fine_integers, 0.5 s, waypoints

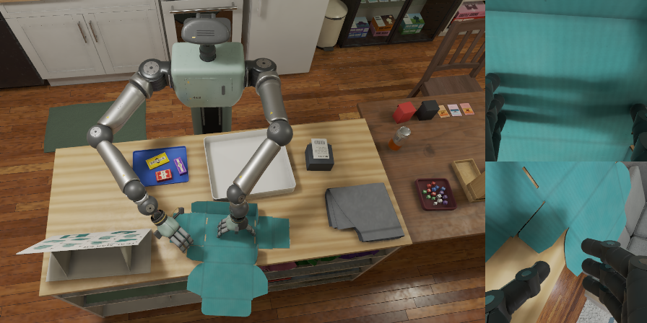R 729 -122 96, 45 52 -73, 48 55 68, 33, tips 0 -26 145, 23 24 146, 0 24 147, -23 24 147. L 661 98 17, 8 -3 -100, 11 99 -2, 126, tips 0 78 143, 23 -75 146, 0 -73 146, -23 -74 147. Base. Camera 1189 30 1584, -49 7 -87, 6 100 4
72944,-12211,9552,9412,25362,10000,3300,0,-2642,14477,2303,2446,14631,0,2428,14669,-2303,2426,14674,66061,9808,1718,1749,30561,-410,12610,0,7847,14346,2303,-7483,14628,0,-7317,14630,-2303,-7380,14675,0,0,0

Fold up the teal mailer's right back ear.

73290,-12515,3886,9360,25377,10022,3302,0,-2633,14485,2303,2527,14670,0,2475,14601,-2303,2472,14606,66111,9860,388,1619,30477,-109,11964,0,6987,14755,2303,-6262,15081,0,-7414,14633,-2303,-7302,14689,-16,5,6
